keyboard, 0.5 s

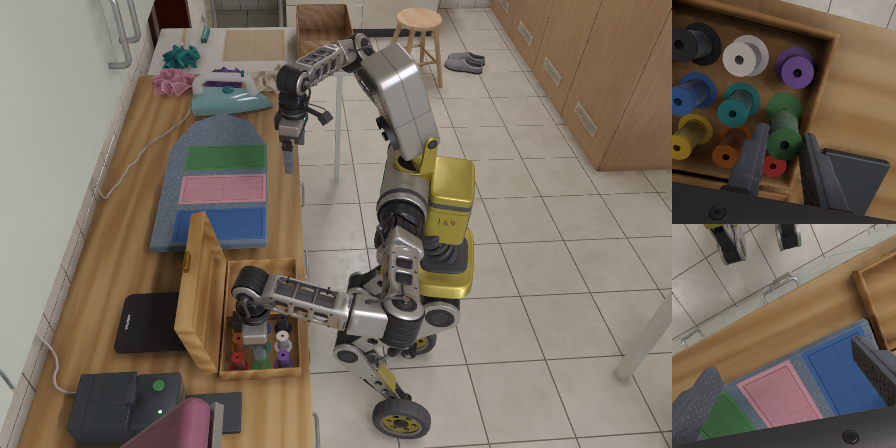R -81 868 1128, 0 100 0, -18 0 -98, 110. L -141 1042 674, 0 100 0, 8 0 -100, 27. Base. Camera 1128, 2 70 71, 100 -3 0

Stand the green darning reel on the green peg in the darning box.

L> f7 x6
